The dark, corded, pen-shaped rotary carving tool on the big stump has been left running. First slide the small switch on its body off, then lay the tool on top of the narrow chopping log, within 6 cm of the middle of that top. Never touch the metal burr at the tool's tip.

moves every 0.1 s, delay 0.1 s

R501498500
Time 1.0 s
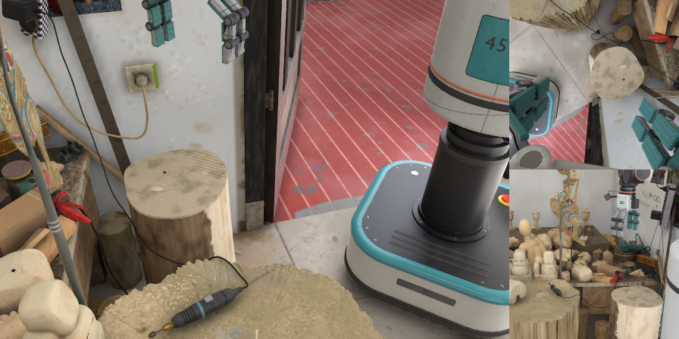C538 R478574422500600500412500548120e554431447

hold
R501500498500501500460
R502505488500503501460
R503512477499505501460
R503517466499507501460
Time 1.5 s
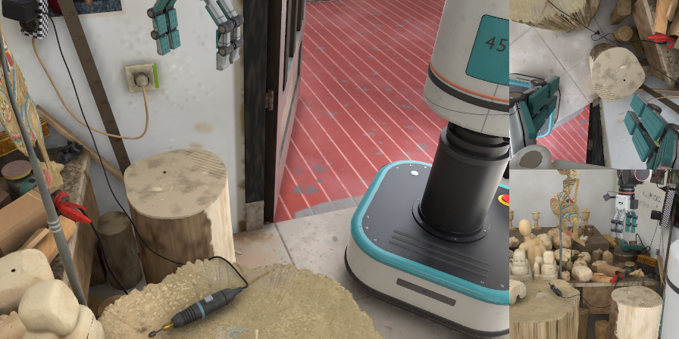C538 R478575420500600500413500550091e554432446

R503521460499507501460
R504522457499507501460
R504522457499507501463
R504522457499507501500
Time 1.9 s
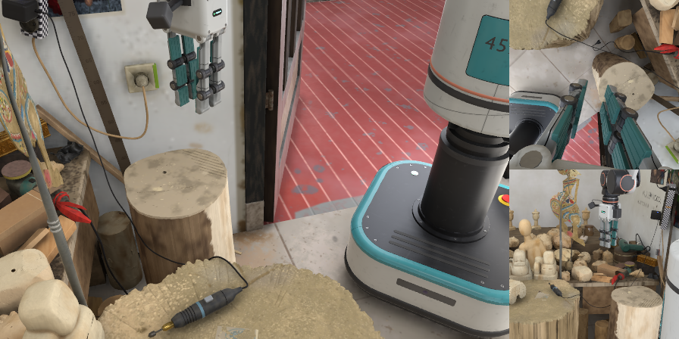C538 R480585403498600499419499559021e551440436

R503522457499507500500
R503522458499506500500
R504522458498506501500
R504523458498507501500
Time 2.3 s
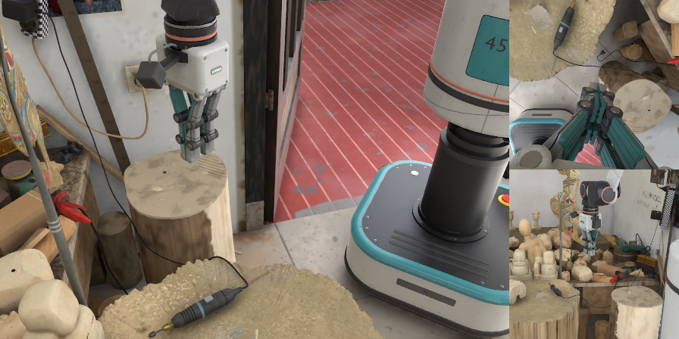C538 R481596383498600499426499567000e549451424

R503524458499507501500
R503524458499507501500
R504523460499507501500
R503521465499507501500
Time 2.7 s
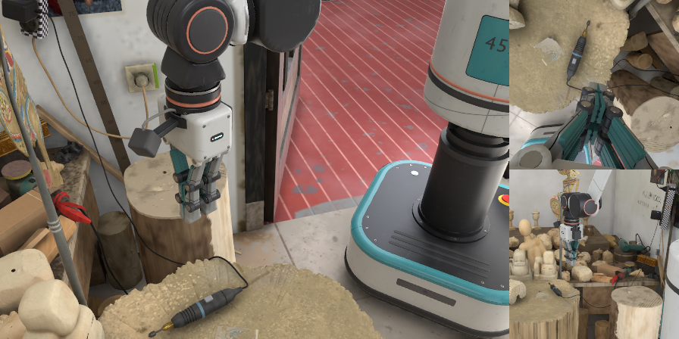C538 R482607364496600498433499575000e550465413

R502518471498506501500
R502513478498506501500
R502508485499506501500
R502503492499504501500
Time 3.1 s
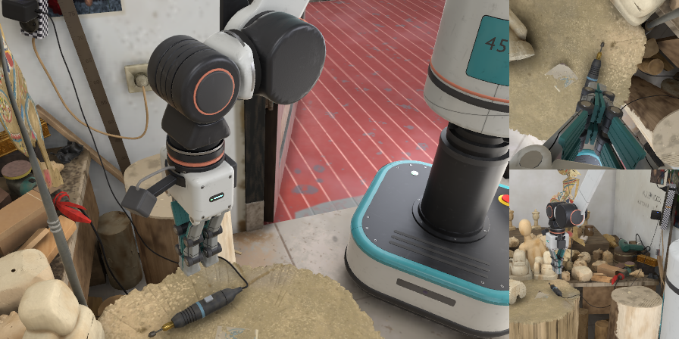C538 R483616351495600497441500581000e551476407

hold
hold
hold
hold
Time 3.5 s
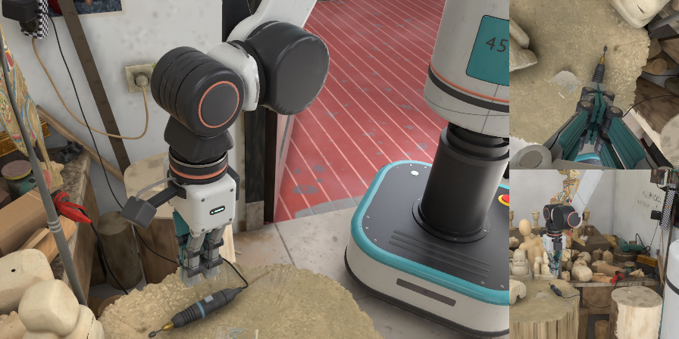C538 R484617349494600496444500583000e552477406

hold
R501497501
hold
hold
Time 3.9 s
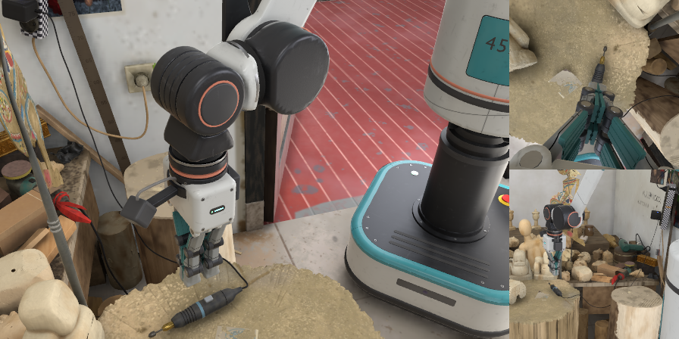C538 R484617349494600496444500583000e552477406

hold
hold
R501499500
R501505500e500511499
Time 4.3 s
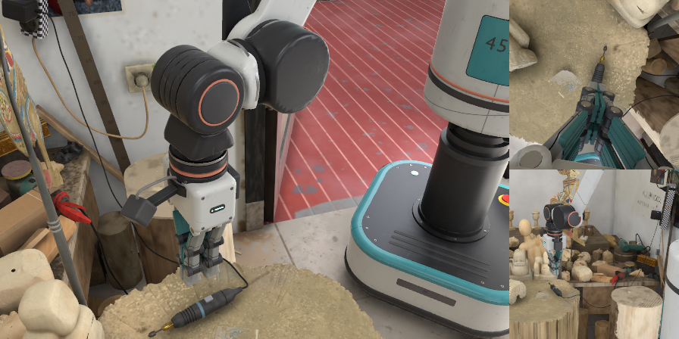C538 R484617349494600496444500583000e552477406

R501514501e500519499
R500519501e500524499
R500516500e499521500
R501512500e500517499
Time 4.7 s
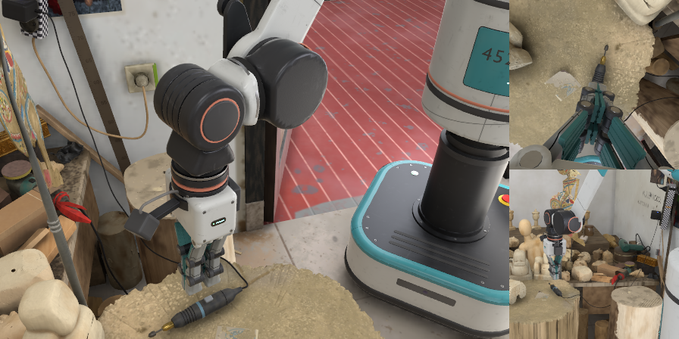C538 R484623349494600496444500583000e552483406

hold
hold
hold
hold
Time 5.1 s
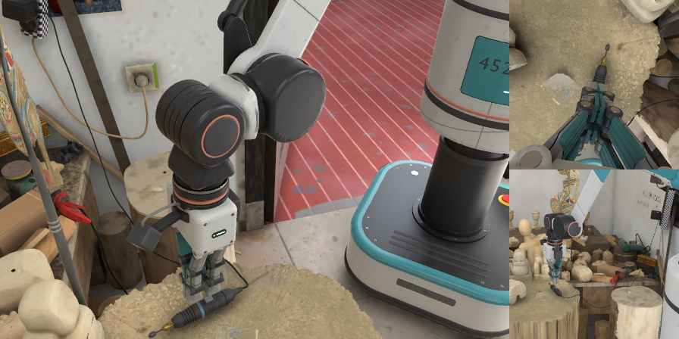C538 R484626349494600496444500583000e552486406

hold
hold
hold
R500500501
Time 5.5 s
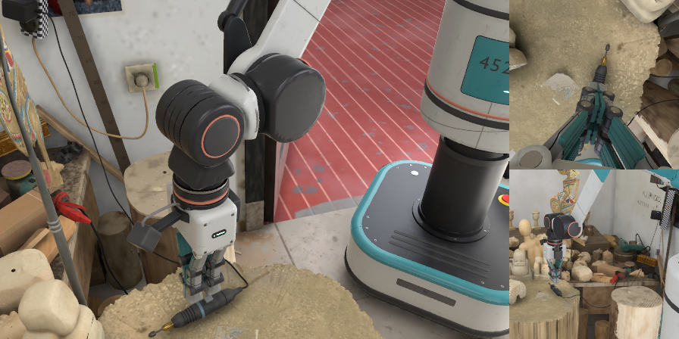C538 R484627349494600496444500583000e552486406

R499501502
R499502502
R499502502
R499502502
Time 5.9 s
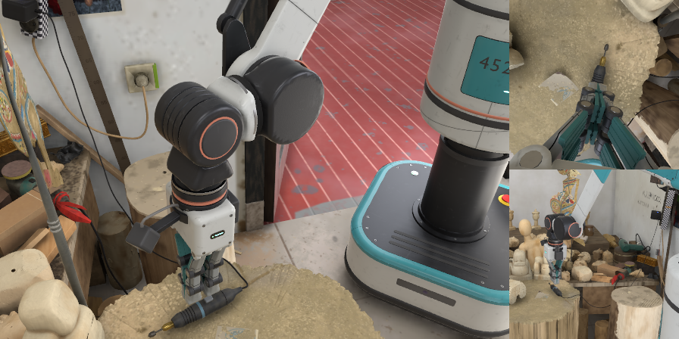C538 R483628349494600496444500583000e551487406

R499502502
R499503502
R500503501
R501503500
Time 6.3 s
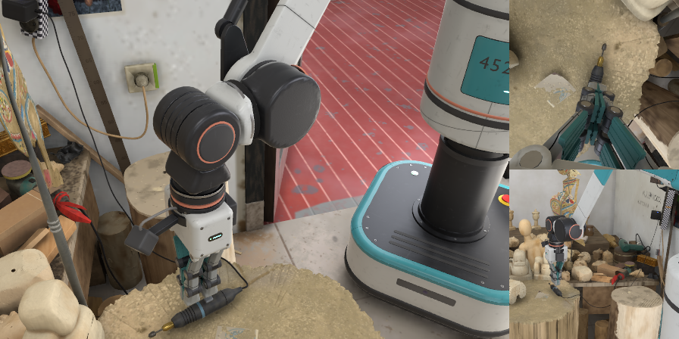C538 R482629350494600496444500583000e551489406

R501504500
R501504500
R501503500
R501503500
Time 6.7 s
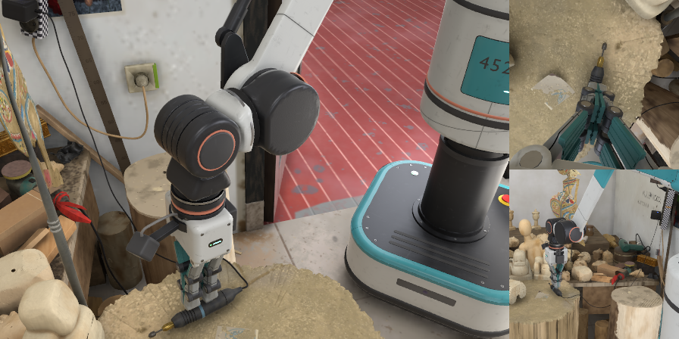C538 R482632350494600496444500583000e550491406

R500503500
R501498500
hold
hold
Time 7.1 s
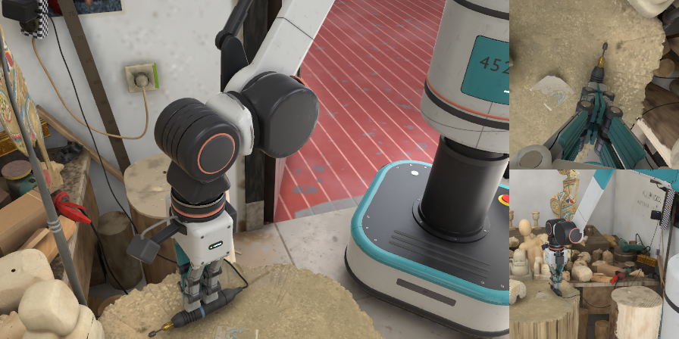C538 R482632350494600496444500583000e550492406

hold
hold
hold
R500501501
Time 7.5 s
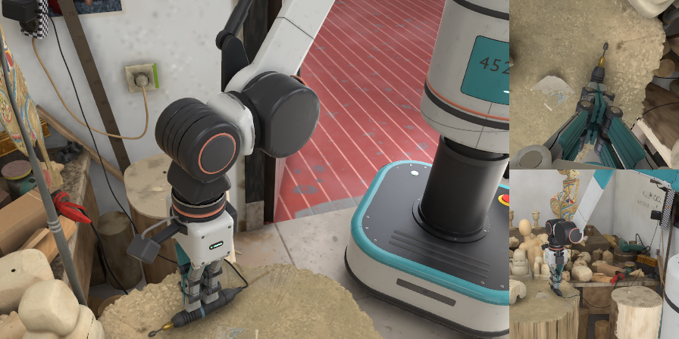C538 R483633350494600496444500583000e550492406

R500503501
R502504501
R505504502
R506504503
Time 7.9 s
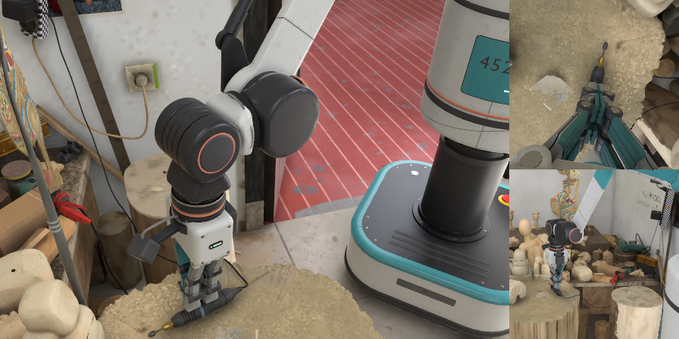C538 R483633350494600496444500583000e550492406

R505504503
R504504502
R503502502
R503497502
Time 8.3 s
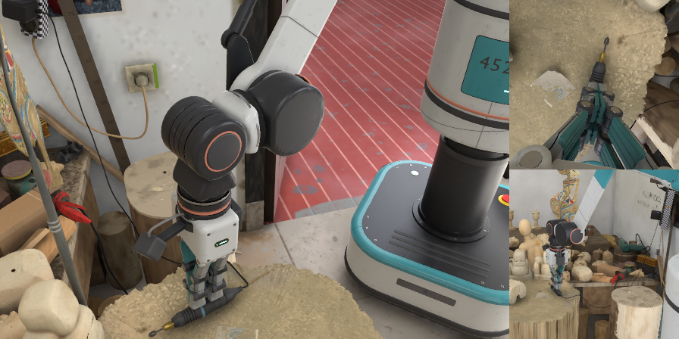C538 R484633351494600496444500583000e550491406

R503489502
R502477501
R501472500
R501481500
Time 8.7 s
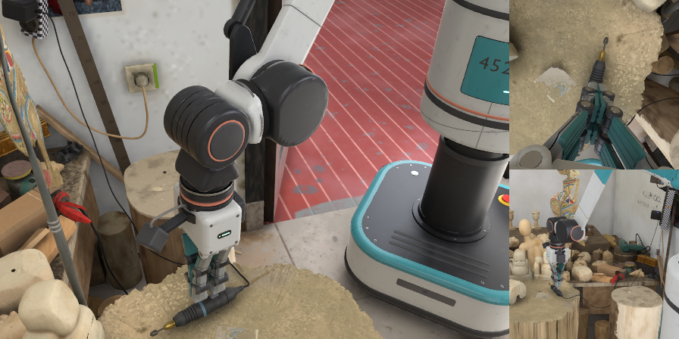C538 R485626352494600496444500583000e552483407

hold
hold
hold
hold
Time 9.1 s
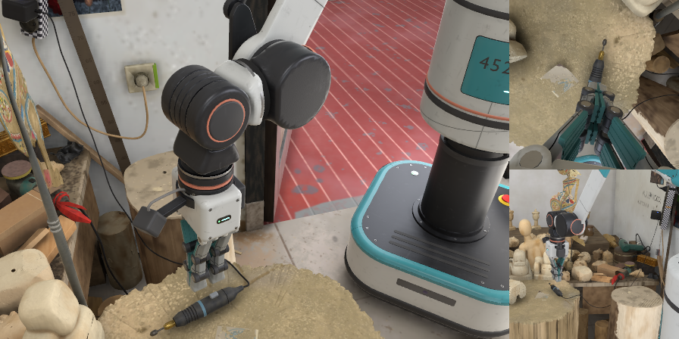C538 R485624352494600496444500583000e552482407

hold
hold
hold
hold
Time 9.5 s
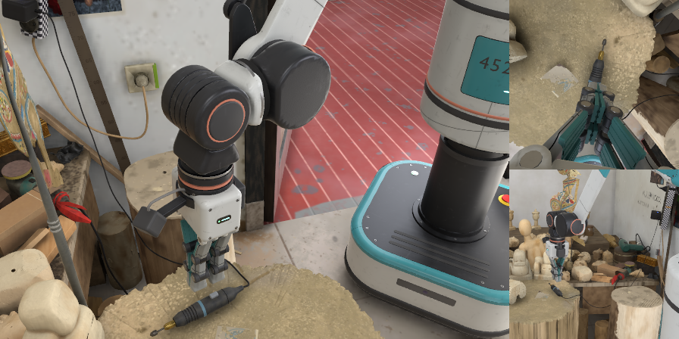C538 R485624352494600496444500583000e552482407

hold
hold
hold
hold
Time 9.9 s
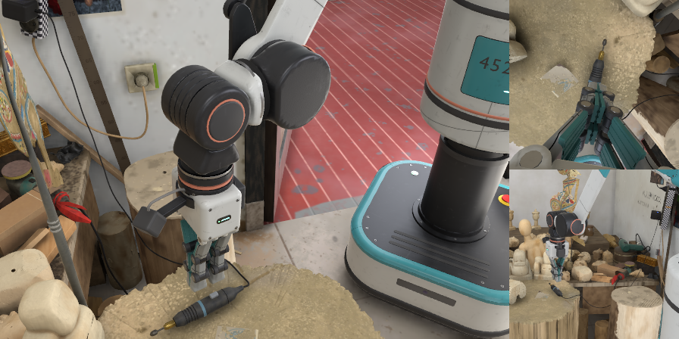C538 R485624352494600496444500583000e552482407

hold
hold
hold
hold
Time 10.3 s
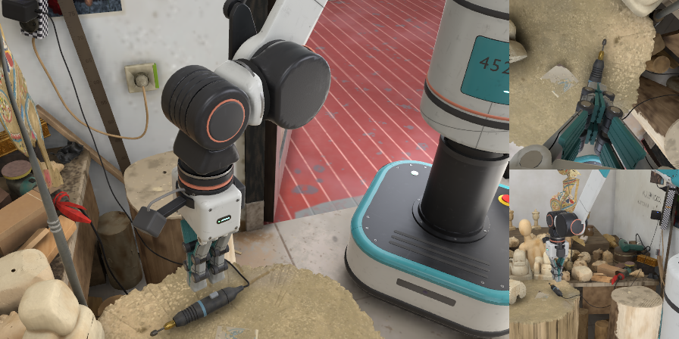C538 R485624352494600496444500583000e552482407

hold
hold
hold
hold
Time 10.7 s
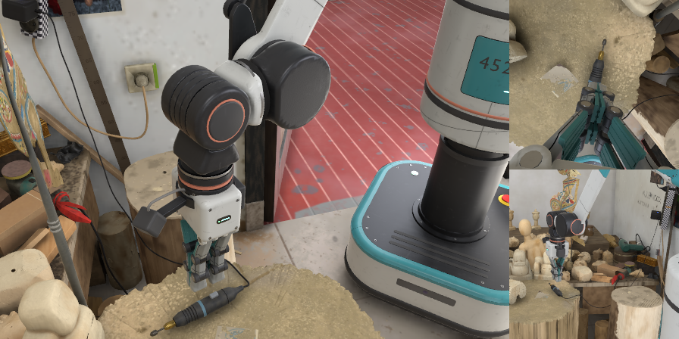C538 R485624352494600496444500583000e552482407

hold
R502500502500500501540
R503502503500500501540
R504504503499500501540
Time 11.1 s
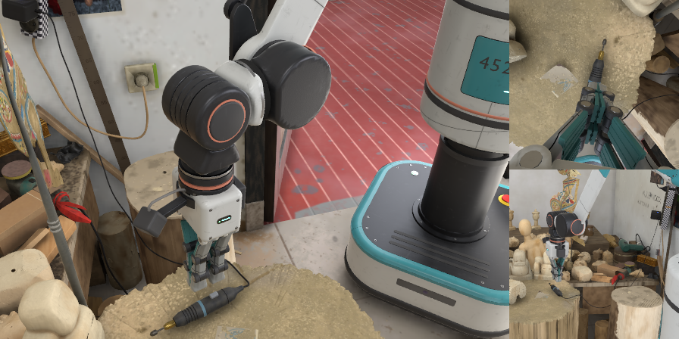C538 R485624352494600496444500583000e552482407

R504506503499501501540
R504508503500501501525
R504510502500500502500
R503511501
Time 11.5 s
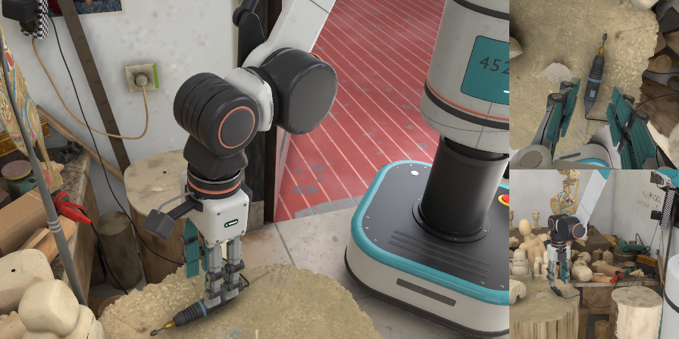C538 R487627353492600495445500584052e552484407

R501512501
R501514501
R501515501
R501512500
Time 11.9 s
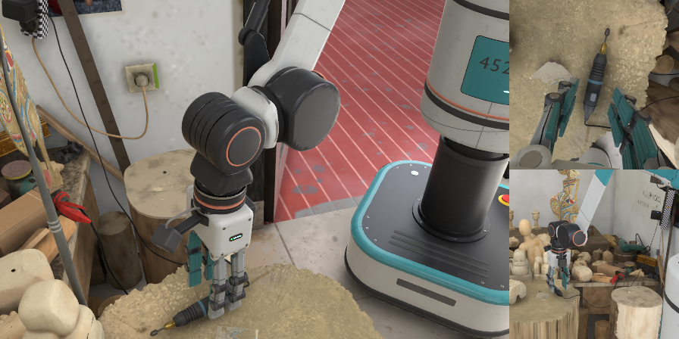C538 R487634354491599495445499583052e551489406

R500508500
hold
hold
hold
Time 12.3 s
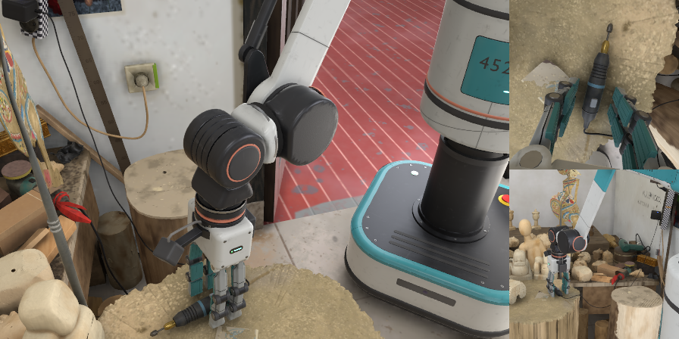C538 R487638354491599495445499583052e551493405

R501499500500500500464
hold
hold
hold
hold
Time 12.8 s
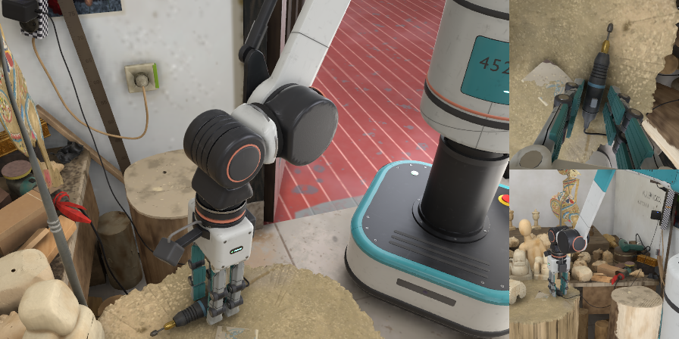C538 R487638353491599495445499583026e551493405

hold
R500493502
R500484503499500500492
R499477510499502500500
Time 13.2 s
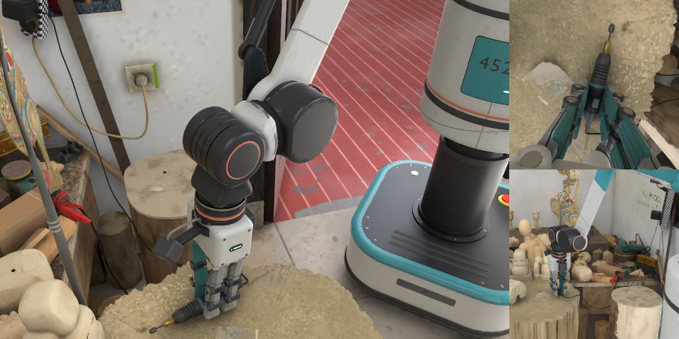C538 R487637354491599495445499583023e551492405

R496473522500504500500
R493477533500506500500
R491485543500507500500
R491493548500508500500
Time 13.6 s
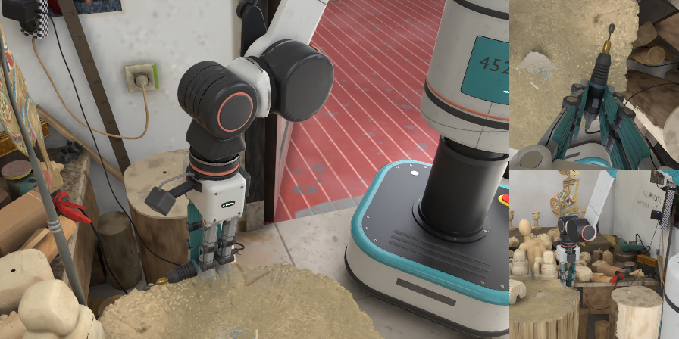C538 R485627365491599495451500587023e549481411

R490498549501508500500
R490500549501507500500
R490500550501507500500
R490499550500508500500
